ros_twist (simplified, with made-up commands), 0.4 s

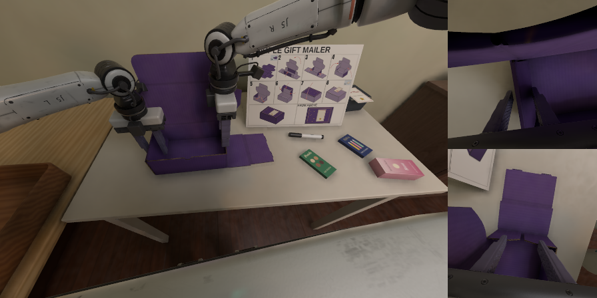R 487 -80 872, 1 -1 -100, -100 7 -1, 70. L 505 157 815, 0 0 -100, -7 -100 0, 42. Base. Camera 142 -14 1234, 61 -12 -78, -19 -98 0

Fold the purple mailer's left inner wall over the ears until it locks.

right_twist: {linear: {x: 0.000, y: 0.000, z: 0.000}, angular: {x: 0.00, y: 0.00, z: 0.00}}
right_gripper: {position: 0.071}
left_twist: {linear: {x: 0.001, y: -0.001, z: -0.002}, angular: {x: 0.00, y: -0.01, z: 0.00}}
left_gripper: {position: 0.002}
cmd_vel: {linear: {x: 0.000, y: 0.000}, angular: {z: 0.000}}
